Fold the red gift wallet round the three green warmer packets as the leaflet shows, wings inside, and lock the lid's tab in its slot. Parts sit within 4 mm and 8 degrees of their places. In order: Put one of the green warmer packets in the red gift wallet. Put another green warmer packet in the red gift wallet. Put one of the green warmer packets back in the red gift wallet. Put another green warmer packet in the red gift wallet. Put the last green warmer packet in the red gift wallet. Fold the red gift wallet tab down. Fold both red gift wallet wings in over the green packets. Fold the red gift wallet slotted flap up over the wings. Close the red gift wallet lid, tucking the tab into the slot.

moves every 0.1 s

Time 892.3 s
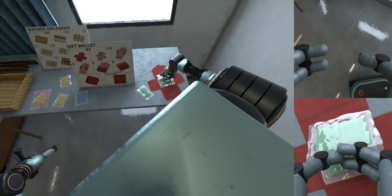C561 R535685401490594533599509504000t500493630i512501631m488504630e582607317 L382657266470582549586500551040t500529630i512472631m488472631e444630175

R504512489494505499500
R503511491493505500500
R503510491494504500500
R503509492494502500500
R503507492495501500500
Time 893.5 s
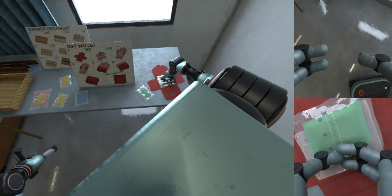C561 R538692396492597521600509496000t500493630i512501631m488504631e579610317 L382657266470582549586500551040t500529630i512472631m488472631e444630175

hold
hold
hold
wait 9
R499499498500497500500
R498499496500494500500
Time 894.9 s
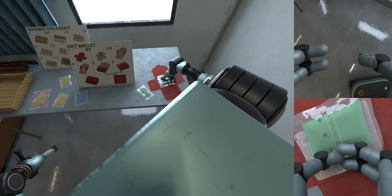C561 R538692396492597521600509497000t500493630i512501631m488504631e579610317 L382657266470582549586500551040t500529630i512472631m488472631e444630175

R499499494500494500500
R500499493500496500500
R502500492
R503500491
R503500490
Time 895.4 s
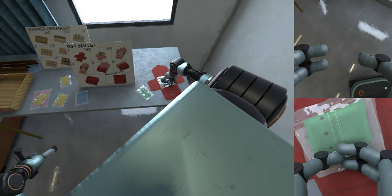C561 R538692393491597521600509503000t500493630i512501631m488504631e581609316 L382657266470582549586500551040t500529630i512472631m488472631e444630175

R503500490
R502499494
R501499497
hold
hold
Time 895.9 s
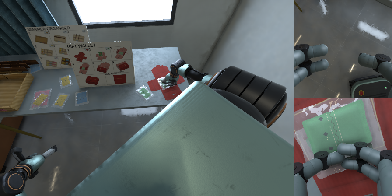C561 R539693390491597520600509503000t500493630i512501631m488504631e583609314 L382657266470582549586500551040t500529630i512472631m488472631e444630175

hold
hold
hold
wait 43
R499499502
R499499505
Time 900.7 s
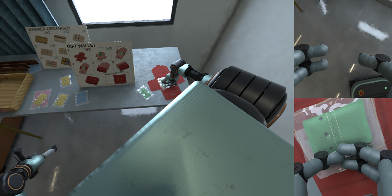C561 R538693390491597520600509503000t500493630i512501631m488504631e583609315 L382657266470582549586500551040t500529630i512472631m488472631e444630175

R498499506
R498499506
R498499506
R499499506
R498499506
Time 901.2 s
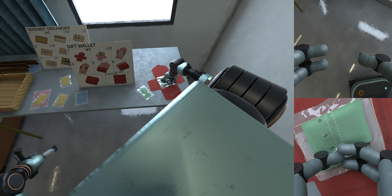C561 R537693394491597520600509503000t500493630i512501631m488504631e579610316 L382657266470582549586500551040t500529630i512472631m488472631e444630175

R499499506
R499498503
hold
R500494500
R500491500
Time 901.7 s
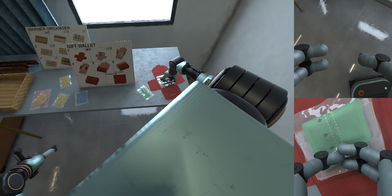C561 R537692396491597520600509503000t500493630i512501631m488504631e578610317 L382657266470582549586500551040t500529630i512472631m488472631e444630175

R500488501
R499489501
R499492500
hold
hold
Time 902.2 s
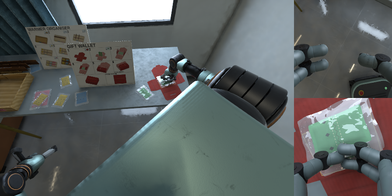C561 R537688397491597520600509503000t500493630i512501631m488504631e580609318 L382657266470582549586500551040t500529630i512472631m488472631e444630175

hold
R501499496
R502499493
R502498491
R502498491
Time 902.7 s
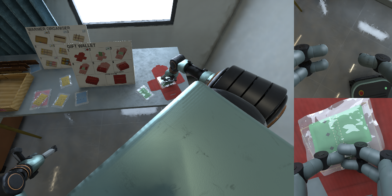C561 R537688394491597520600509503000t500493630i512501631m488504631e582608317 L382657266470582549586500551040t500529630i512472631m488472631e444630175

hold
R501499497
hold
hold
hold
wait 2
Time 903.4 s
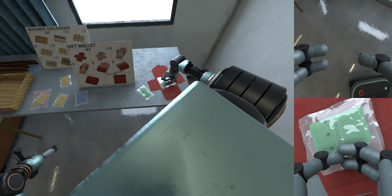C561 R538688393491597520600509503000t500493630i512501631m488504631e583607317 L382657266470582549586500551040t500529630i512472631m488472631e444630175

R499499502
R498499505
R498498506501499500500
R498496506502499500500
R498492507504497501500
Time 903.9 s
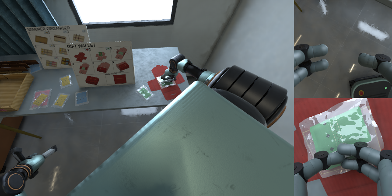C561 R537688397491597522600509505000t500493630i512501631m488504631e581608318 L382657266470582549586500551040t500529630i512472631m488472631e444630175

R497489507507496501500
R498487506508495501500
R497487507508495501500
R497488508507495501500
R496490509507496501500
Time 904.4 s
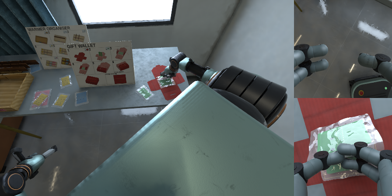C561 R535682401486593533599509514000t500493630i512501631m488504631e585605318 L382657266470582549586500551040t500529630i512472631m488472631e444630175

R496491509507496501500
R497493506505496500500
R500495500503498500500
R501497494
R503499491
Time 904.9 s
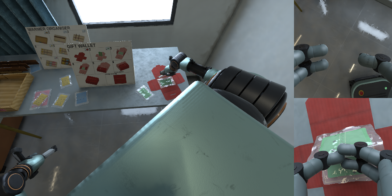C561 R534680402484591539598509519000t500493630i512501631m488504631e587603318 L382657266470582549586500551040t500529630i512472631m488472631e444630175

R503499491
hold
hold
hold
hold
hold
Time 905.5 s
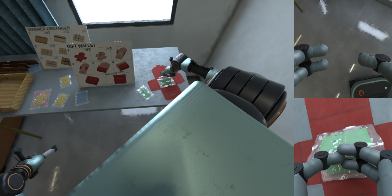C561 R535680401484591538598509519000t500493630i512501631m488504630e588602317 L382657266470582549586500551040t500529630i512472631m488472631e444630175

hold
hold
hold
hold
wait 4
R500498498
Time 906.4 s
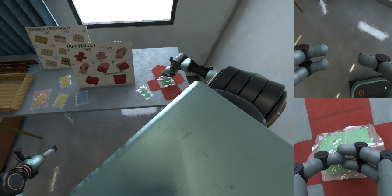C561 R535680401484591538598509519000t500493630i512501631m488504631e588602317 L382657266470582549586500551040t500529630i512472631m488472631e444630175

R500498496
R501499494
R501499493
R501498493500501500500
R501498493
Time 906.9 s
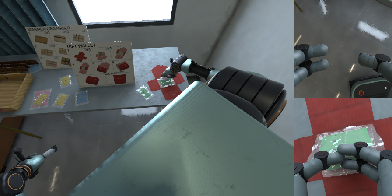C561 R535680398485591539598509518000t500493630i512501631m488504630e590601316 L382657266470582549586500551040t500529630i512472631m488472631e444630175

R501499493
hold
hold
R500498499
hold
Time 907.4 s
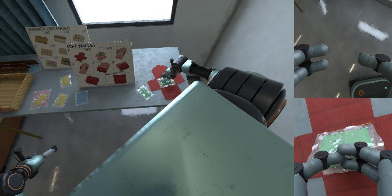C561 R535680397485591539598509518000t500493630i512501631m488504630e591600316 L382657266470582549586500551040t500529630i512472631m488472631e444630175

hold
hold
hold
R501500496500501500500
R502501493499501500500
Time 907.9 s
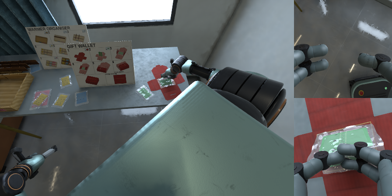C561 R536680396485591538598509517000t500493630i512501631m488504630e591600316 L382657266470582549586500551040t500529630i512472631m488472631e444630175

R503504490496502499500
R503507490494503499500
R503510490493504499500
R503510491493505499500
R503511491493505499500
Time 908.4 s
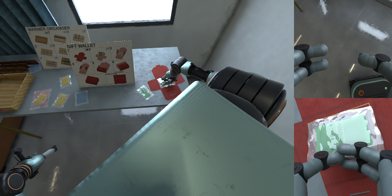C561 R537685392489595529599509509000t500493630i512501631m488504631e590603315 L382657266470582549586500551040t500529630i512472631m488472631e444630175

R503511492494504500500
R503510493495503500500
R502510495496503499500
R501510496497502499500
R500509497497501500500
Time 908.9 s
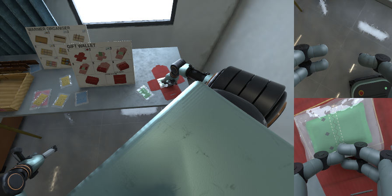C561 R538691389491597521600508504000t500493630i512501631m488504631e585607314 L382657266470582549586500551040t500529630i512472631m488472631e444630175

R501505498
hold
hold
hold
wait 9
R500499500
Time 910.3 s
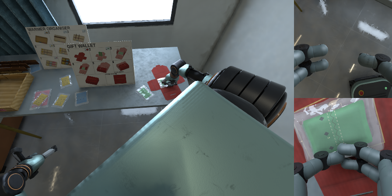C561 R538692389491597520600509504000t500493630i512501631m488504631e584608314 L382657266470582549586500551040t500529630i512472631m488472631e444630175

R500499502
R500499503
R501500502
hold
R500499500m500499499
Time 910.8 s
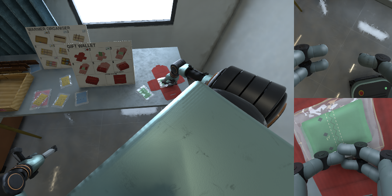C561 R539693390491597520600509504000t500494630i512501631m488504631e583609314 L382657266470582549586500551040t500529630i512472631m488472631e444630175

hold
R500498499
hold
hold
R499499499499500502500m500500499
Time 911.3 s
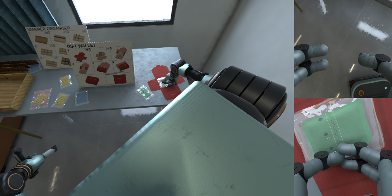C561 R538693390490597520600509504000t500494630i512501631m488504630e583609314 L382657266470582549586500551040t500529630i512472631m488472631e444630175

R498499499498500505500t500498499i500503500m500504500
R497498499498500506500t500491499i500512500m500510500
R497498499498500505500t500487501i500517500m500513501
R497498500499502504500t500488500m500512500
R497498500500505502500t500494500
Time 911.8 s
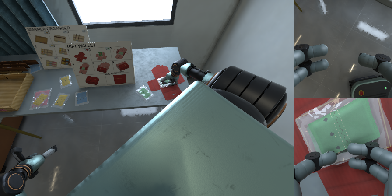C561 R537692390483597518598518501017t500482630i512516630m488516631e584607315 L382657266470582549586500551040t500529630i512472631m488472631e444630175

R497498500500507501500m500503500
R497498499500507501500
R497498500500507501500
R498498499500507499500
R498499500500504495500
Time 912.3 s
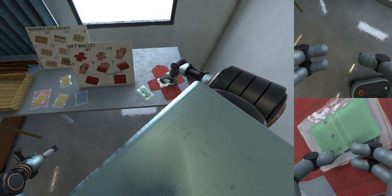C561 R536692391485597519598517489020t500481629i512518631m488518631e583608315 L382657266470582549586500551040t500529630i512472631m488472631e444630175

R499500499499501491500
R499500499498500489500
R499500499499501490500t500496500i500504500m500503500
R500499498502505492500t500491501i500509500m500509500
R502499496504510494500
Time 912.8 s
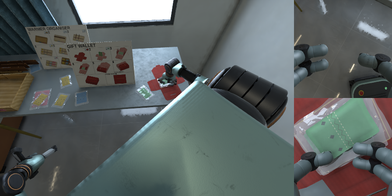C561 R536693391502598520599501484030t500476629i512523631m488523631e576613315 L382657266470582549586500551040t500529630i512472631m488472631e444630175

R502498495505513495500
R502498495505513496500t500498500
R502499496505513496500
R502499496505513496500
R501498496506514496500
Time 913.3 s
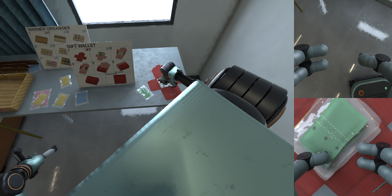C561 R537692389515595526592497461038t500472630i512527631m488527631e574617311 L382657266470582549586500551040t500529630i512472631m488472631e444630175

R501498496505512496500
R501494497503508498500
R501488498502502499500
R501484499503497500500
R501482499505493501500
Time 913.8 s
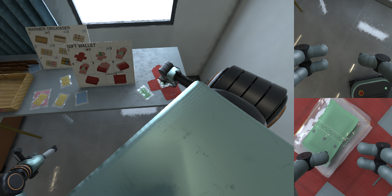C561 R537687388519593531589497455038t500472630i512527631m488527631e575617310 L382657266470582549586500551040t500529630i512472631m488472631e444630175

R501478500508490502500
R501476500509489502500
R500476500509489502500
R500478500508489502500
R500483500506491501500
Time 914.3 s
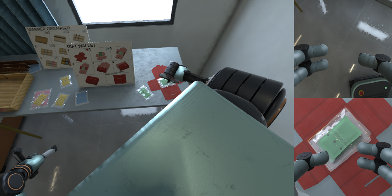C560 R537676389508588548596506473038t500472630i512527631m488527631e589607310 L382657266470582549586500551040t500529630i512472631m488472631e444630175

R500488499504494501500
R500493499
R500497499
hold
hold
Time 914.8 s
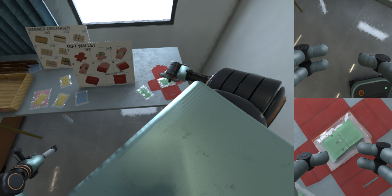C561 R537674389506586550597507477038t500472630i512527631m488527631e592603311 L382657266470582549586500551040t500529630i512472631m488472631e444630175

R497500498500496500500t500506500i500496500m500496500
R493501496499492499500t500507500i500495500m500495500
R488502494498487498500i500495500m500495500
R484502494497484497500i500495500m500495500
R483502493496482497500t500497500i500499500m500499500
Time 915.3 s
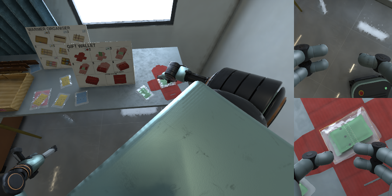C560 R531675388499588547600503496025t500479630i512521631m488521631e591605310 L382657266470582549586500551040t500529630i512472631m488472631e444630175

R482503493496481497500t500501498i500497498m500497498
R482504493496482497500t500501500i500499500m500498500
R483503493496482497500t500503498i500496499m500496499
R483503493496481497500t500507497i500493498m500493498
R482503493496481498500t500500501i500500501m500500501
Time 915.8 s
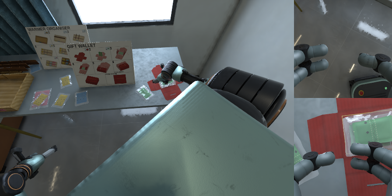C560 R522678384489592539595499530017t500482627i512516629m488516629e587609309 L382657266470582549586500551040t500529630i512472631m488472631e444630175

R482504493496482498500i500502501m500502501
R482503494497482497500
R482503493496481497500
R482503493496482497500t500499500
R482503493496481497500
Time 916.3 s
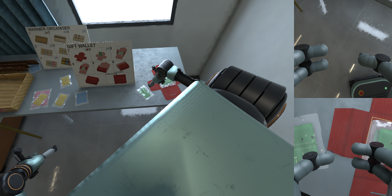C560 R512680381483595527581497559023t500479630i512519630m488519630e579615309 L382657266470582549586500551040t500529630i512472631m488472631e444630175

R482503493496481497500
R482503493496481497500
R482504494496482497500
R482504494496482497500
R484503494497484498500
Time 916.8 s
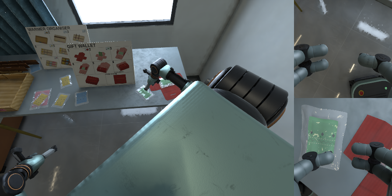C561 R503683377481597514556499583023t500479630i512519630m488519630e567621310 L382657266470582549586500551040t500529630i512472631m488472631e444630175

R487502495498487498500
R491501496498491498500
R496499498499495499500
hold
R501499499
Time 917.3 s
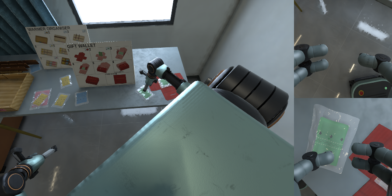C561 R499683376482598510546500589023t500479630i512519630m488519630e562622310 L382657266470582549586500551040t500529630i512472631m488472631e444630175

hold
R500501499
R501508499503500500500
R501517499507500500500
R502521499507500499500
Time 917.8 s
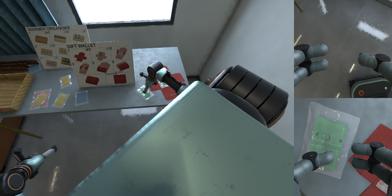C561 R500688376482597516546494588023t500479630i512519630m488519630e562624307 L382657266470582549586500551040t500529630i512472631m488472631e444630175

R501520499506500499500
R501516500
R500511500
R500505499501500500500
hold
